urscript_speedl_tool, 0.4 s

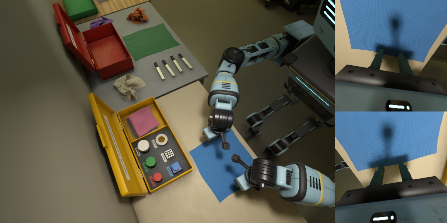R 180 814 301, 2 100 0, -90 2 -43, 40. L 278 808 106, 0 100 0, 89 0 46, 40. Base. Camera 1651, -4 87 49, 100 5 0

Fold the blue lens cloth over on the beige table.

speedl(in_tool([0.002, 0.000, 0.027, 0.00, 0.00, 0.00]), a=5) # right
rq_move(163) # right
speedl(in_tool([-0.006, 0.002, 0.030, 0.00, 0.00, -0.02]), a=5) # left
rq_move(162) # left
set_base([0.000, 0.000, 0.000])
